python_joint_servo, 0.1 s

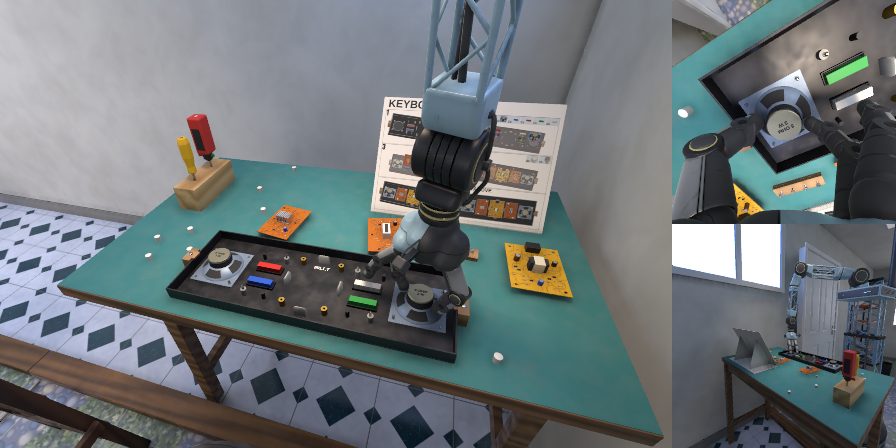R joints 41 76 5 100 -30 6 -82, 518 -333 48, 0 3 -100, 30 95 3, 55, tips 0 -40 176, 30 102 173, 0 38 178, -30 102 173. Torso joints 909. Base. Camera 87 -413 523, 69 41 -60, 48 -88 -4
arm.servo_j([0.713, 1.322, 0.080, 1.749, -0.523, 0.105, -1.433])
arm.gripper.move(0.055)
arm.move_thumb(0.000, -0.040, 0.176)
arm.move_index(0.030, 0.102, 0.173)
arm.move_middle(0.000, 0.038, 0.178)
arm.move_ring(-0.030, 0.102, 0.173)
torso.move(0.909)
base.move(0.000, 0.000, 0.000)

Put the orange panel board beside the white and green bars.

arm.servo_j([0.709, 1.269, 0.091, 1.787, -0.528, 0.123, -1.434])
arm.gripper.move(0.050)
arm.move_thumb(0.000, -0.037, 0.176)
arm.move_index(0.030, 0.125, 0.157)
arm.move_middle(0.000, 0.034, 0.177)
arm.move_ring(-0.030, 0.125, 0.157)
